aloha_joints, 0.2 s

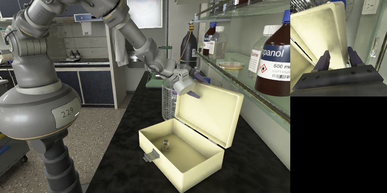R joints 20 61 42 101 2 -22 34, 679 186 260, 71 43 -55, 37 43 82, 58. Torso joints 280. Camera 680 -485 489, -31 87 -37, 95 32 -4
[0.348, 1.066, 0.733, 1.763, 0.029, -0.382, 0.596, 0.62, 0.280]

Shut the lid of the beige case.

[0.436, 1.031, 0.758, 1.867, -0.010, -0.404, 0.601, 0.62, 0.280]
